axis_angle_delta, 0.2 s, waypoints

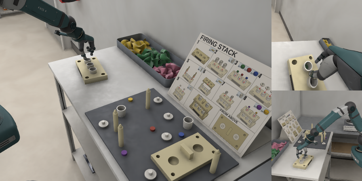R 631 85 76, 2 0 -100, 99 12 2, 19, tips 15 23 124, 15 71 125, 6 43 73. Base. Camera -92 -845 688, 62 52 -59, 65 -76 0

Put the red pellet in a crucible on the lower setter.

position: -1.3 -4.5 0.9; rotation: 0.00 0.00 -1.00 4.5; gripper: 1.9; thumb: 0.0 0.0 0.0; index: 0.0 0.0 0.0; middle: 0.0 0.0 0.1
base: 0.0 0.0 0.0
